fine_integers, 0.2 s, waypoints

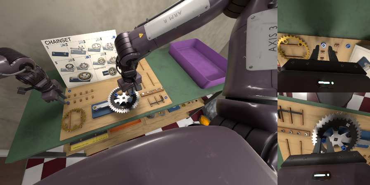R 419 -81 951, 0 0 -100, -24 97 0, 16. L 531 308 904, 0 0 -100, 100 0 0, 30. Base. Camera 123 -22 1388, 53 -19 -83, -33 -94 0
41871,-8109,95105,3873,-31158,35,1617,53099,30754,90419,22226,22179,-52,2974,0,0,0

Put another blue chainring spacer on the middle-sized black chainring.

41982,-8031,95134,3858,-31157,38,0,53118,30763,90406,22227,22181,-51,2974,2,-1,2
